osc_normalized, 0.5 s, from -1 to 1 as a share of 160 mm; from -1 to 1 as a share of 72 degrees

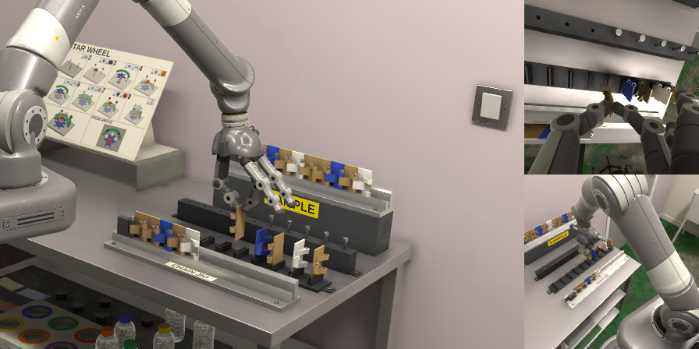R 624 -2 141, 6 -14 -99, 34 -93 15, 0, tips 0 -12 175, 30 110 169, 0 9 177, -30 110 169. Base. Camera -623 -1369 775, 66 69 -29, 74 -67 8

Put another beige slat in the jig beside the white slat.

[-0.375, -0.105, 0.034, -0.001, 0.002, 0.577, 1.00, 0.000, 0.000, 0.000, 0.000, -0.048, 0.032, 0.000, 0.000, 0.000, 0.000, -0.045, 0.030, 0.000, 0.000, 0.000]
